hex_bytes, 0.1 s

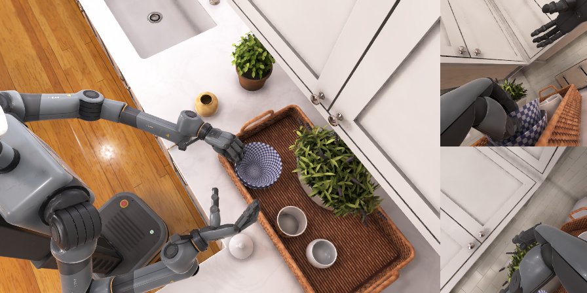R 48 860 216, 32 -10 94, 93 -14 -34, 96, tips 17 -13 122, 29 106 124, 6 107 125, -18 107 121. L 67 1042 399, 62 61 -49, -58 78 22, 0, tips 17 -40 123, 24 -56 125, 6 -51 125, -13 -53 121. Camera 1172, 1 92 40, 100 -1 0

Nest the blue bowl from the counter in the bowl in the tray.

8008008008008008000008008008008008008008008008008008008007F281780C800800800FFF800800800800800800800800800800800800
